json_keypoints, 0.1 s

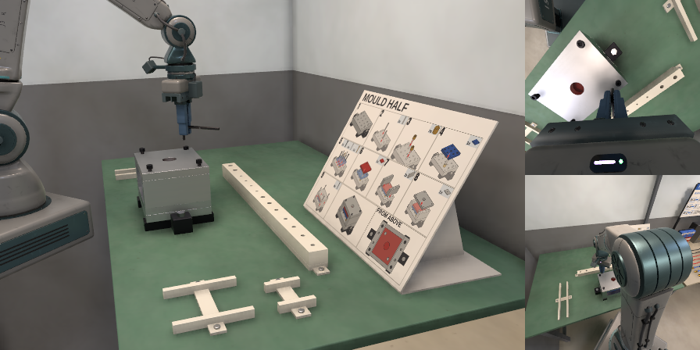R 372 -243 1031, 1 1 -100, 98 21 1, 5. Base. Camera -531 -1006 1263, 82 50 -29, 51 -86 -3
{"arm": {"points": [371.1, -244.7, 1150.6, 360.0, -246.1, 1030.5, 384.8, -240.7, 1030.8]}, "base": [0.0, 0.0, 0.000]}

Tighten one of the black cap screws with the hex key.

{"arm": {"points": [322.3, -260.0, 1161.4, 316.6, -254.4, 1041.3, 336.5, -257.0, 1041.9]}, "base": [-0.1, 0.0, 0.001]}
